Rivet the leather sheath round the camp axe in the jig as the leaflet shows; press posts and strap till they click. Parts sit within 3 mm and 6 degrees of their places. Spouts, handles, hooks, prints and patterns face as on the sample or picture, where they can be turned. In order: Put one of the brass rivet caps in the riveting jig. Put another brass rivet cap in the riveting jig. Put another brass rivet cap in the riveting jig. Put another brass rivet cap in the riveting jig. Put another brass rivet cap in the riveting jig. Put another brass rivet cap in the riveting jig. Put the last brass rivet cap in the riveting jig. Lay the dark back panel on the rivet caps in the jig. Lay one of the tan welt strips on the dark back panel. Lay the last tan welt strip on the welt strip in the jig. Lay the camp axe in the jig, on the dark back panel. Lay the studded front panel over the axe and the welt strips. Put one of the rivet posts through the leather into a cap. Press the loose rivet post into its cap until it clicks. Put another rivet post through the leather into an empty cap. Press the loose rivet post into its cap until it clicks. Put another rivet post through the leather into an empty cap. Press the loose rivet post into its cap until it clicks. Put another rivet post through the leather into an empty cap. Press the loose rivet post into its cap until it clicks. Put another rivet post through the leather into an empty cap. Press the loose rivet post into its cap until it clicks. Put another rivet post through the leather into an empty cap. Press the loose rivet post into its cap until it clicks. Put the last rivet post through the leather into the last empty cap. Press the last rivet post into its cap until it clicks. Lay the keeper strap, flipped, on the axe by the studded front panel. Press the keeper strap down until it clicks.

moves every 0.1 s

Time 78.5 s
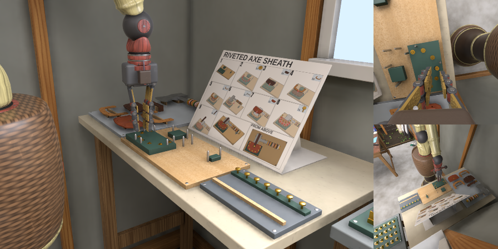C518 R469577481500600500412500452020e427415456

R500503492500490500500
hold
R500499498500498500500
hold
hold
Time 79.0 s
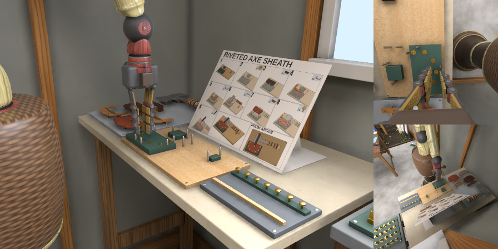C518 R469578480500600500418500443020e428416455

R499501500
R498504500
R499509500
R500512500501500500500
R499510499
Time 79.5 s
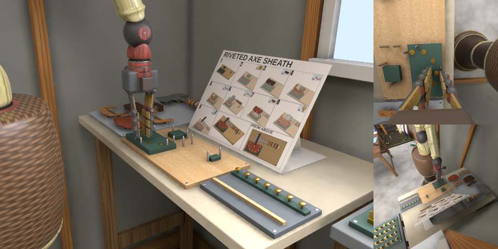C518 R469582480500600500418500443020e431418457

R499506498
R501501499
R502499500
R502499501
R502499501
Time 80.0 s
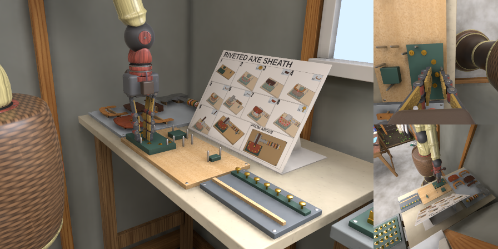C518 R470584480500600500417500444020e432420458

hold
hold
R498498498
R498498497
R498498498
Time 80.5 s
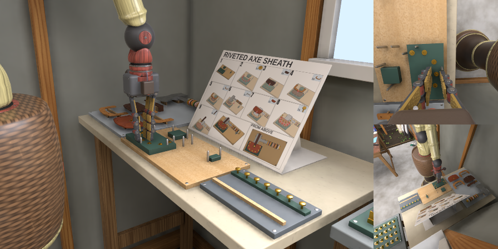C518 R470583480500600500418500443020e432420458

hold
hold
hold
R500492499
R500485500
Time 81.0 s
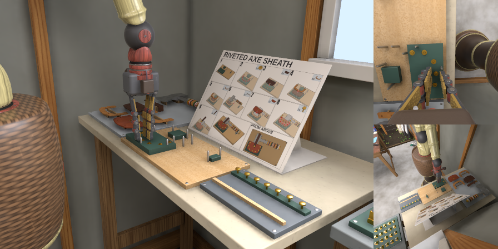C518 R470582480500600500417500443020e431419457

R498478505
R495476512500500500540
R494479527500500500540
R492486541500500500540
R490493550500500500540
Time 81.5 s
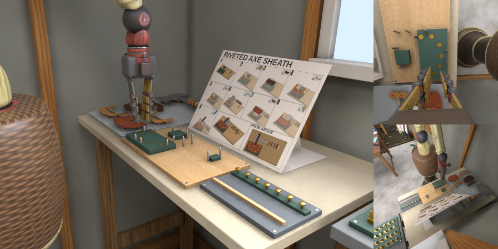C518 R467572494500600500418500443027e424414459

R489497553500500501540
R488499553500500501540
R488499553501500500540
R488499553501501500539
R488499554
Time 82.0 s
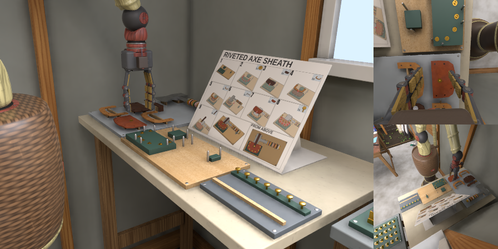C518 R461572523500600499417500444070e421418474

R488499554
R489499554
R489499553
R489500552
R489500553
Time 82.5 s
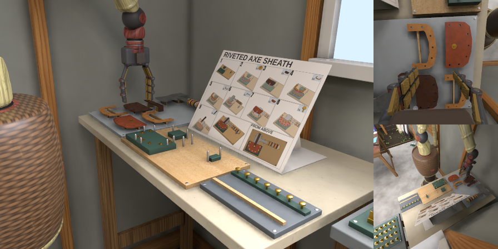C518 R455572553500600499417499444087e419426490

R489503551
R490509544
R492515533
R496516519
R499513507
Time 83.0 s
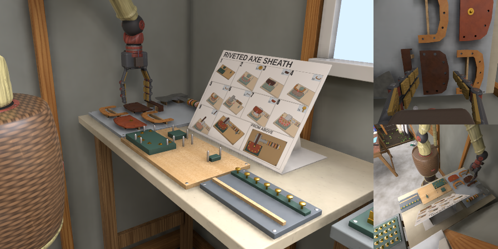C518 R451579572500600499417499444087e418436503

R500507500
hold
hold
hold
hold
R499500500
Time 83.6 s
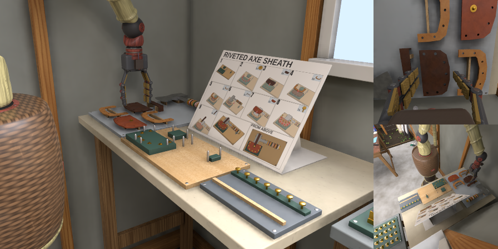C518 R451581572500600500417500444087e418438504

R498502501
R498504501
R498504500
R499503499
R499502499
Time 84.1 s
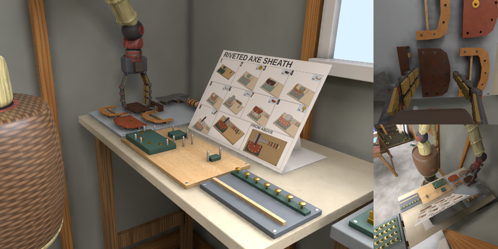C518 R450583573500600500417500444087e418440505

R500503499
R500503499501499500485
R500502499
R500500499
hold
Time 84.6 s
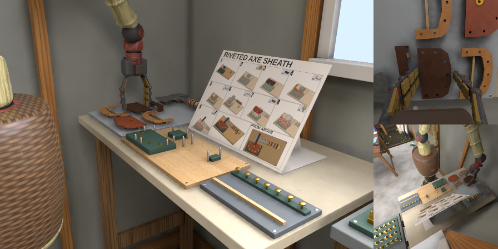C518 R450585573500600500418500443086e419441506

hold
hold
hold
hold
R500498499500500500504
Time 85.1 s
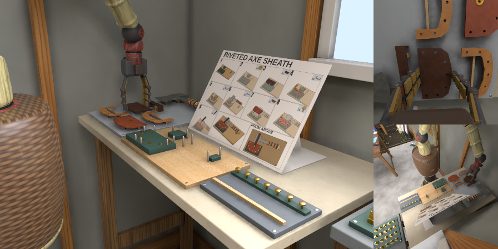C518 R450585573500600500418500443079e419441506

hold
R500492498
R500485497
R502476492
R504471484
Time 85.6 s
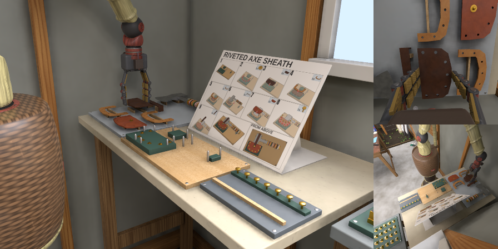C518 R451579571500600501418500443079e418437504

R508473470
R512480456
R514490449
R515495447
R515498448
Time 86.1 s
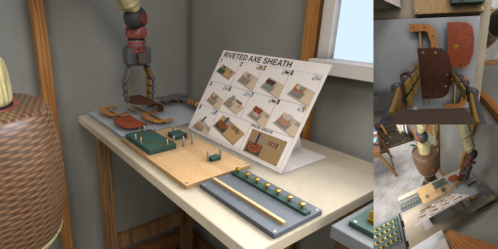C518 R458572547500600501418500443079e419426489

R515499447
R515499447
R514498447
R514498447
R515498447
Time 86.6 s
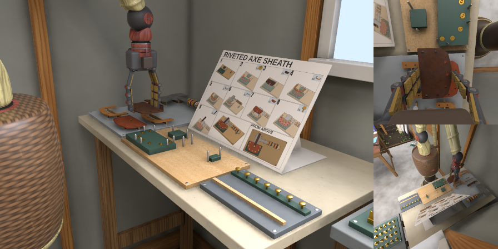C518 R466572519499600501418500443079e423419474

R515499447
R515498448
R514499448
R514501450
R512506456
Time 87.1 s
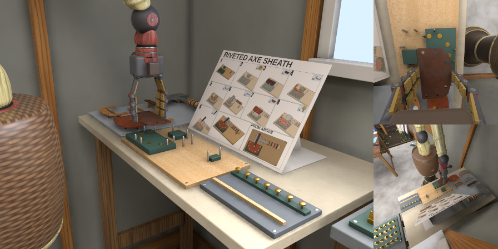C518 R472573495499600501418500443079e426416461

R510510465
R506512478
R503511489
R501506496
R500501499
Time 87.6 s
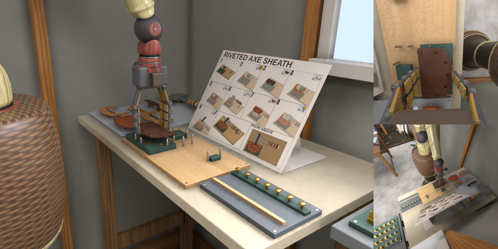C518 R476578484500600500418500443079e431418458

hold
hold
R499501499
R499505499
R499509499
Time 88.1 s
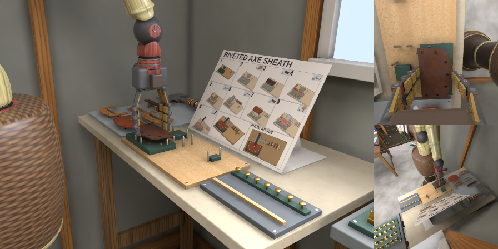C518 R475580484500600500418500443079e432419458

R499512500
R499510499
R499506499501500500510
R499501499501500500508
hold
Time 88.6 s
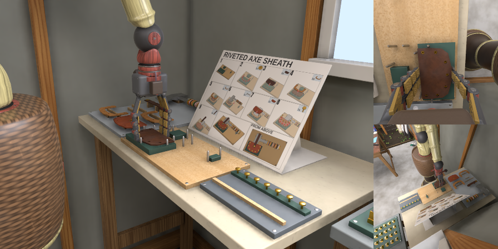C518 R475584484499600501418500443081e435422460

R500499499
hold
hold
hold
hold
R499493499
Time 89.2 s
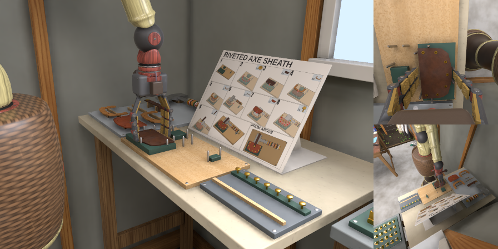C518 R476584484500600501418500443087e435422460

R499486500
R499478503
R498474508500500500460
R496477521500500500460
R493483535499500500460
